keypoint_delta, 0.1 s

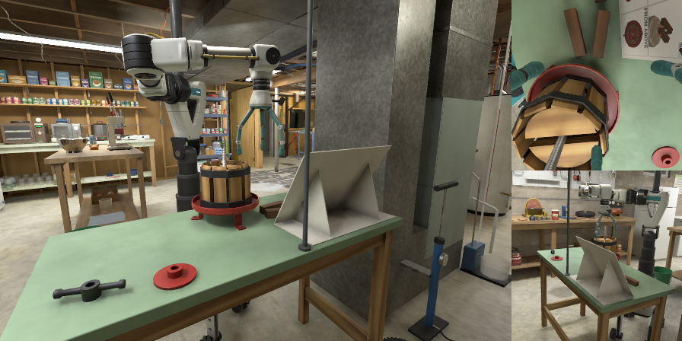R 18 87 883, -1 100 3, -9 3 -99, 144, tips 0 -77 200, 68 39 200, -69 39 200. Base. Camera 342, 0 18 98, 100 1 0

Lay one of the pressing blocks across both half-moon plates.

R548559504456499481547503528t500512500i490494500m510494500 B500500500
